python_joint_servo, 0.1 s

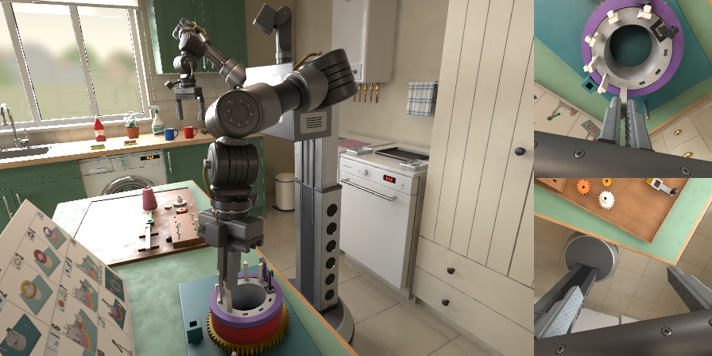R joints -38 146 61 137 -61 31 160, 372 -228 346, 0 0 -100, 50 -87 0, 110. L joints 100 55 -118 60 -66 10 123, 582 612 146, 15 7 -99, -43 90 0, 8. Torso joints 845. Base. Camera 743 1053 482, -47 -83 -31, -86 50 -4
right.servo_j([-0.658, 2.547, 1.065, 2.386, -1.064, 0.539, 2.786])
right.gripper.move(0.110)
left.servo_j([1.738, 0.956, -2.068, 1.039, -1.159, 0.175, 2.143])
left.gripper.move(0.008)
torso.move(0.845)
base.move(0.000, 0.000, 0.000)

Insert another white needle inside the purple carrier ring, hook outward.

right.servo_j([-0.659, 2.548, 1.065, 2.385, -1.064, 0.540, 2.786])
left.servo_j([1.721, 0.953, -2.066, 1.031, -1.145, 0.175, 2.141])
left.gripper.move(0.000)
